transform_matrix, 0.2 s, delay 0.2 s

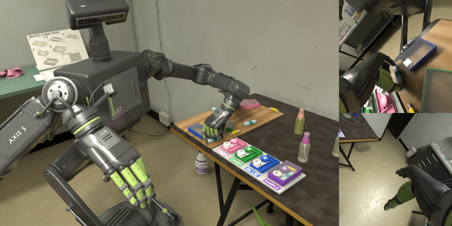R 380 -328 249, 0 0 -100, 100 0 0, 96, tips 15 -12 123, 21 106 124, 4 106 125, -13 107 122, -28 104 102. L 321 250 23, 0 0 -100, 60 80 0, 40, tips 15 -8 125, 15 -83 125, 6 -44 67, -10 -40 60, -21 -40 54. Base. Camera 709 -628 620, -51 74 -44, 84 53 -8
right matrix: 0.000 1.000 -0.002 0.380 1.000 0.000 0.001 -0.328 0.001 -0.002 -1.000 0.249; gripper: 0.096; thumb: 0.015 -0.012 0.123; index: 0.021 0.106 0.124; middle: 0.004 0.106 0.125; ring: -0.013 0.107 0.122; little: -0.028 0.104 0.102
left matrix: -0.799 0.602 -0.004 0.321 0.602 0.799 0.003 0.250 0.005 0.000 -1.000 0.023; gripper: 0.040; thumb: 0.015 -0.008 0.125; index: 0.015 -0.083 0.125; middle: 0.006 -0.044 0.067; ring: -0.010 -0.040 0.060; little: -0.021 -0.040 0.054
base: 0.000 0.000 0.000

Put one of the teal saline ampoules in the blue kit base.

right matrix: 0.000 1.000 -0.001 0.380 1.000 0.000 0.001 -0.328 0.001 -0.001 -1.000 0.249
left matrix: -0.799 0.602 -0.004 0.322 0.602 0.799 0.003 0.249 0.005 0.000 -1.000 0.049; gripper: 0.025; thumb: 0.015 -0.016 0.124; index: 0.015 -0.076 0.125; middle: 0.006 -0.044 0.065; ring: -0.010 -0.041 0.059; little: -0.021 -0.040 0.053
